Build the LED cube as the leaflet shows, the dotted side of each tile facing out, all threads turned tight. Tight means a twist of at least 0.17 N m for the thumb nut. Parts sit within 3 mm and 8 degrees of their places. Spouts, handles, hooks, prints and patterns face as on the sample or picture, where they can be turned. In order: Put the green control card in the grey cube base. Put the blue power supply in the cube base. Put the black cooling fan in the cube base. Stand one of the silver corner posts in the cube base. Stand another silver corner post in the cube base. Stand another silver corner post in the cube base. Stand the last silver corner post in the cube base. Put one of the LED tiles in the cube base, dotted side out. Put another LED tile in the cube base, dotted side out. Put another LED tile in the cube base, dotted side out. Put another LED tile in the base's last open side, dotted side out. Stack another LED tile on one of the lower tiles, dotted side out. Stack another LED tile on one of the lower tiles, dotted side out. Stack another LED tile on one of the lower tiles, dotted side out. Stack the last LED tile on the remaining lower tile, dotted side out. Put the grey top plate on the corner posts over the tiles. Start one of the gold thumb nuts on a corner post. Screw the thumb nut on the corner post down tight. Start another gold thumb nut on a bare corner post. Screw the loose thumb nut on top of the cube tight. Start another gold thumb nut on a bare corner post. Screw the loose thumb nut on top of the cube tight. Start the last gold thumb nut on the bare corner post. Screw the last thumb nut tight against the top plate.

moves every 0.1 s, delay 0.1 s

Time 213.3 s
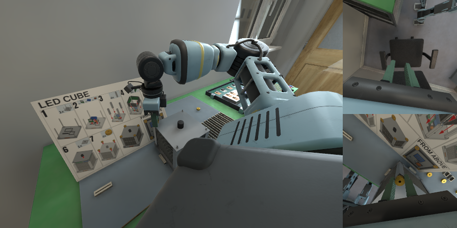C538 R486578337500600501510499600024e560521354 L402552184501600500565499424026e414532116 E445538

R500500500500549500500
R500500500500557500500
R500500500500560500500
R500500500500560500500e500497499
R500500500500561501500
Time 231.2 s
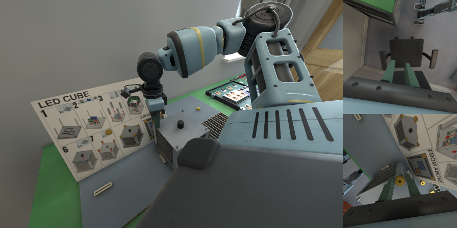C538 R486578337500600501465499594034e559503346 L402552184501600500565499424026e414532116 E445538

hold
R500500500500489500500
R500500500500473500500
R500500500500457500500
R500500500500446500500
R500500500500441500500
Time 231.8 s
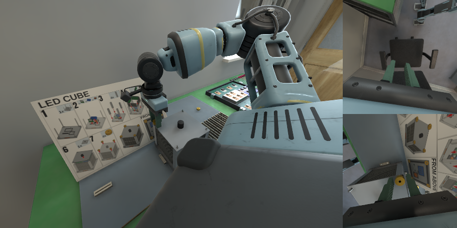C538 R486578337500600501434499575034e559505347 L402552184501600500565499424026e414532116 E445538

R500500500500440500500e502512506
R500500500501439499500
R500500501501439499500
R500500500500439500500
R500500500499439500500e502511504
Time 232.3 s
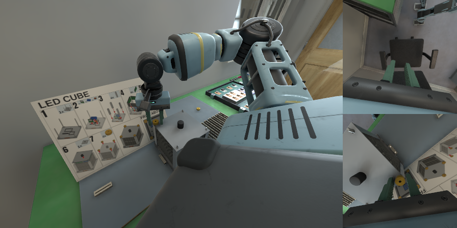C538 R486578337500600501406501465034e560511350 L402552184501600500565499424026e414532116 E445538

R501501500500439499500
R500500500500440499500
R500499500500440500500
R500500500500439500500e501510504
R500501500500439500500
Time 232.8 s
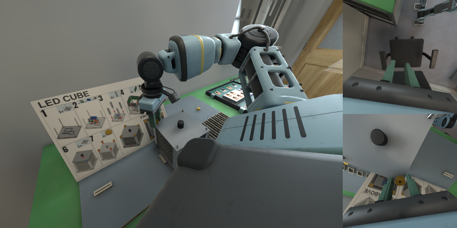C538 R486578337500600501491501400034e561515352 L402551184501600500565499424026e414532117 E445538

R500501500500439500500
R500500500500439500500
R500500500501439500500
R500500500501440500500e499506502
R500500500500440499500
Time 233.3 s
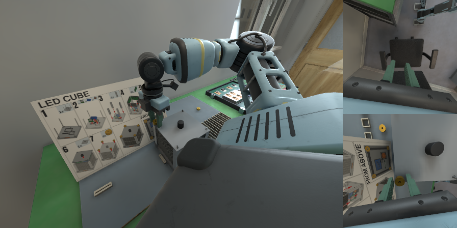C538 R486578337500600501586501449034e561518353 L402552184501600500565499424026e414532117 E445538

R500500500500439499500
R500500500500439500500
R500500500500439500500e501507502
R500500500500439500500
R500500500500439500500
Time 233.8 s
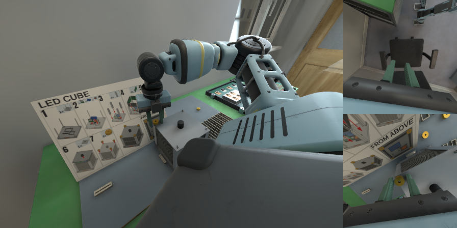C538 R486578337500600501584499555034e560521353 L402551184501600500565499424026e414532117 E445538

R500500500500440500496
R500500500500446500500
R500500500500455500466e501506502
R500500500500471500500
hold
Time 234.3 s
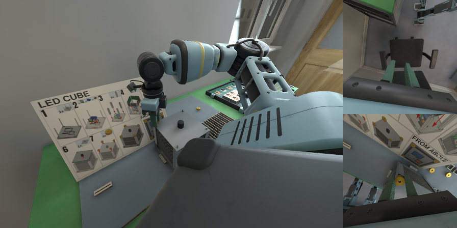C538 R486578337500600501503499600024e561522354 L402551184501600500565499424026e414532117 E445538

R500500500500508500500
R500500500500525500500
R500500500500540500500
R500500500500551500500
R500500500500557500500e499497499
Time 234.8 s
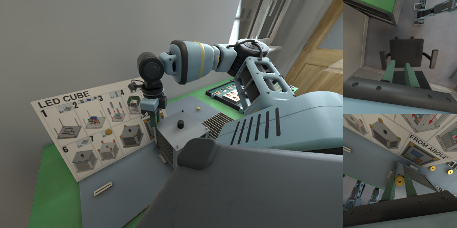C538 R486578337500600501540499592024e561521353 L402551184501600500565499424026e414532117 E445538

R500500501500559500500
R500500501500559500500
R501500501500559500500e501497499
R501500501500553500500
R501500501500543500500
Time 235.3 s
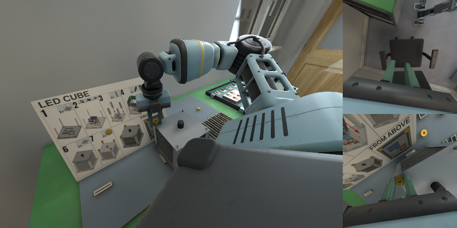C538 R486578337500600501600500509024e561519353 L402551184501600500565499424026e414532117 E445538

R501500501500527500500
hold
hold
R501500501500514500500
R501500501500530500500
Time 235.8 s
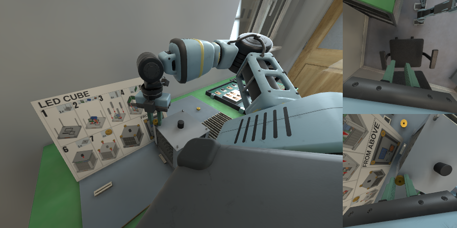C538 R486578337500600501597500474024e560518353 L402552184501600500565499424026e414532117 E445538

R501500501500545500500e501500500
R501500501500554500500
R501500501500558500500
R501500501501559500500
R501500501501559500500
